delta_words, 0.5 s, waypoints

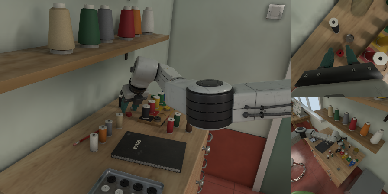R -40 397 889, -23 86 46, 89 -1 46, 39. Base. Camera 1281, 3 36 93, 100 -7 0

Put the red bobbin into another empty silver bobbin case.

R down 11 B500500500
